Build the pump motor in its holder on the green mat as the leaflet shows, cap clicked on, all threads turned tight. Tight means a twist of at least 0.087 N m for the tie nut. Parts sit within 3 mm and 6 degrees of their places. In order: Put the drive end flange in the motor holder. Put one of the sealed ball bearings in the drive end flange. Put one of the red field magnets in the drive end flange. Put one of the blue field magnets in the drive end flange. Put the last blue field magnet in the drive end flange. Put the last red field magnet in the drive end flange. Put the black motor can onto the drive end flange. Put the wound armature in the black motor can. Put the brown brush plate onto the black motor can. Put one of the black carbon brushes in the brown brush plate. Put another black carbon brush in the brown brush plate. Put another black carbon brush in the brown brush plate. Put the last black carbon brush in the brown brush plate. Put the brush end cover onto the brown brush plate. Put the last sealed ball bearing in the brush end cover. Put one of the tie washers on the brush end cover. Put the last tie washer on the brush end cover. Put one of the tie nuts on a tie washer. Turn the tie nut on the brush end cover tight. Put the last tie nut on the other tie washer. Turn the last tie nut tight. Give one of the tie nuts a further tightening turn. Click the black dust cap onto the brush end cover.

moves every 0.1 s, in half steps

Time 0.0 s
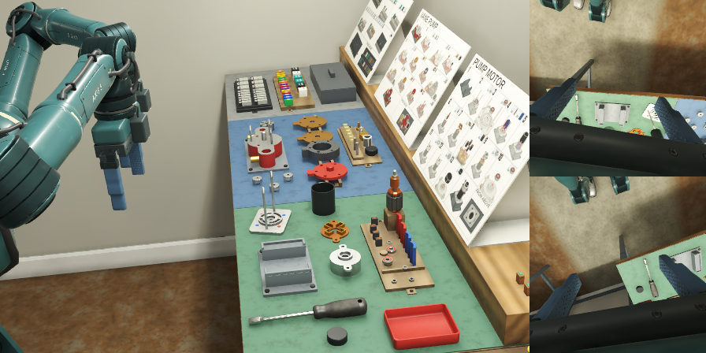C527 R434622497499600500508500600110e420578424 L425630555501600500508500600110e371578607

hold
hold
B501503501
B503506502
B505509502
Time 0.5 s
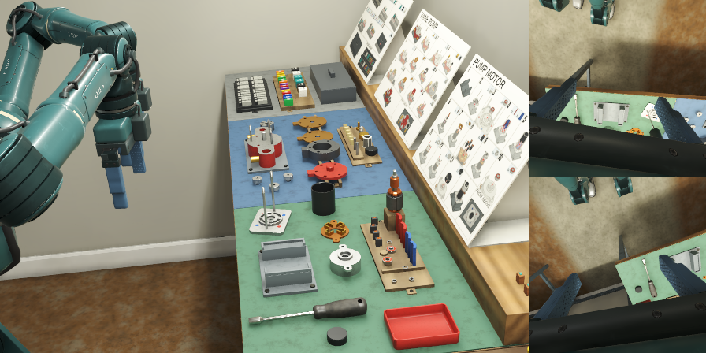C527 R435622499499600500507500600110e421578425 L426630557501600500508500600110e371578608

B506512503
B508515504
B509517505
B510520505
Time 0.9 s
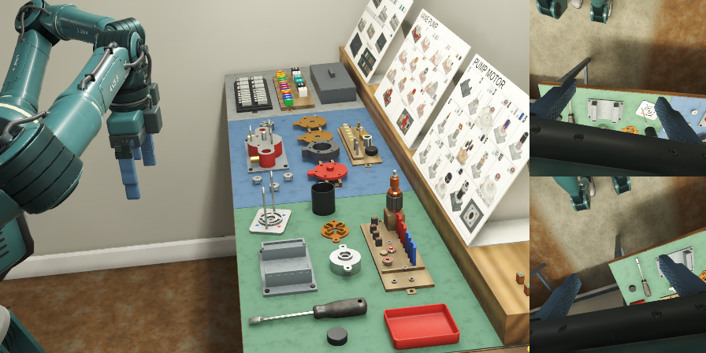C527 R439622506499600500506500600110e425578431 L429630564501600500506500600110e373578614

B511522506
B513525507
B514527508
B515530508
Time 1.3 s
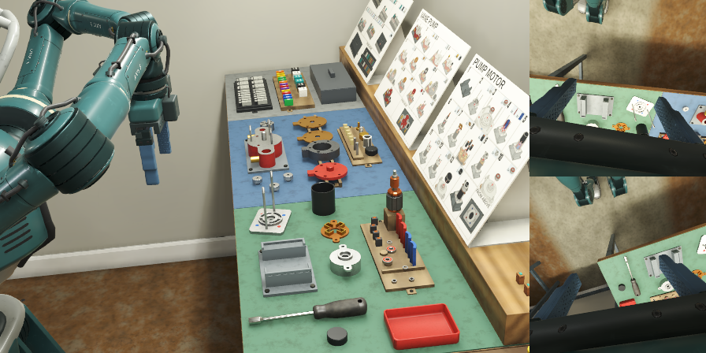C527 R444622518499600500504500600110e432578443 L434630576501600500504500600110e377578625

B516532508
B517533509
B518535510
B518536510
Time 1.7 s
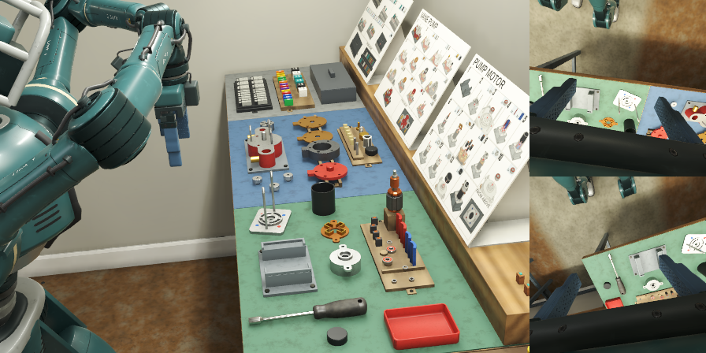C527 R452622534499600500501500600110e441578458 L439630592501600500502500600110e381578639

B519538510
B520539510
B520540511
B520540511
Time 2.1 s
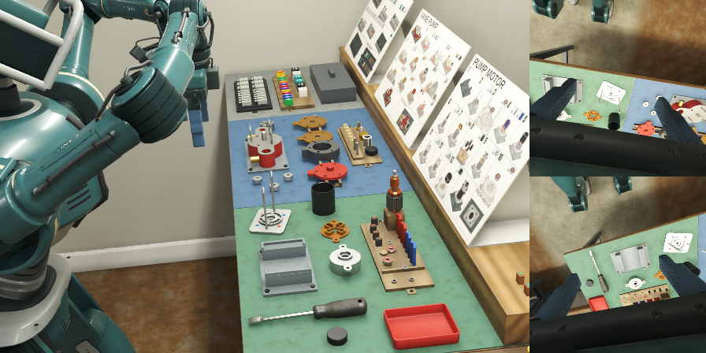C527 R460622554499600500498500600110e451578477 L446630611501600500498500600110e386578655

B521541511
B521542511
B521542511
B521541511
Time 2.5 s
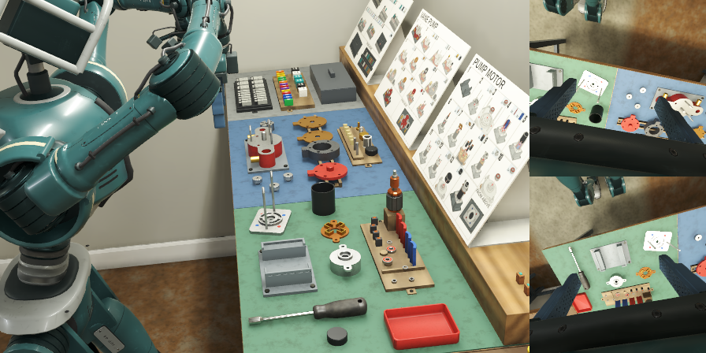C527 R467622574499600500495500600110e461578497 L452630631501600500495500600110e390578673

B521540511
B520540511
B520540511
B519539511
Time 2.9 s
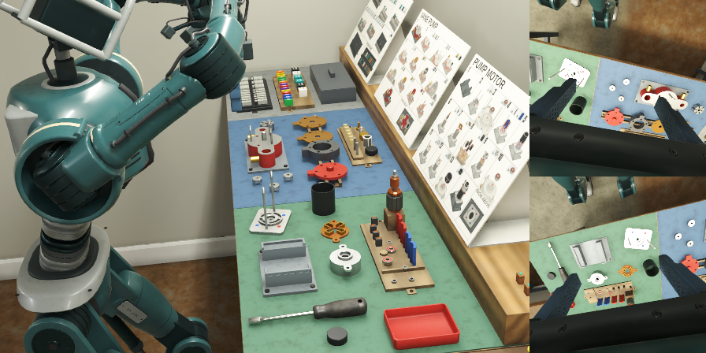C527 R474622594499600500492500600110e471578517 L456630650501600500492500600110e394578691

B519537510
B518536510
B517534509
B516533509
